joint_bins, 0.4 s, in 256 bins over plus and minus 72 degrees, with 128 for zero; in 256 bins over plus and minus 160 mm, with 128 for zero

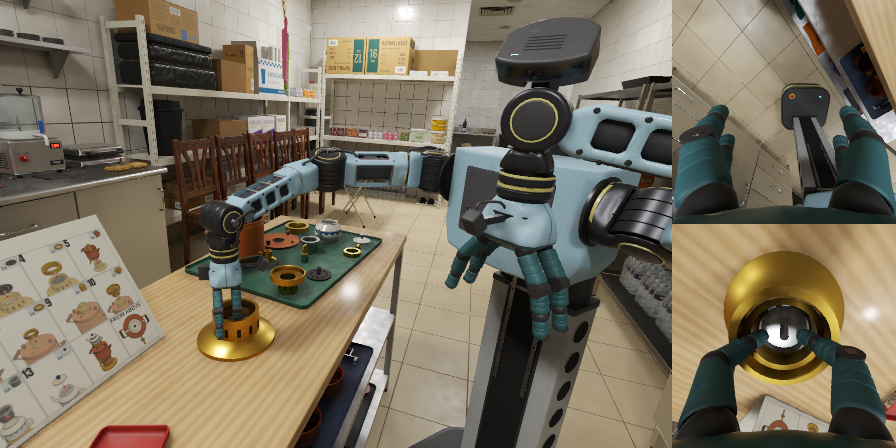R joints 91 32 -110 56 -78 75 124, 602 -272 61, -1 0 -100, 20 98 0, 28, tips 19 -23 131, 19 21 132, -19 66 131, -19 -66 131. L joints 124 59 -97 123 -64 98 -25, 362 196 284, 0 0 -100, 0 -100 0, 112, tips 19 66 131, 19 -66 131, -19 -66 131, -19 66 131. Torso joints 671. Base. Camera 765 452 510, -48 -82 -31, -87 49 5

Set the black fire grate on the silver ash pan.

142 147 125 157 126 131 126 53 128 133 127 128 127 127 128 128 128 128 128 128 128 128 128 128 128 128 128 255 128 128 128 128 128 128 128 128 128 128 128 128 128 128 128 128
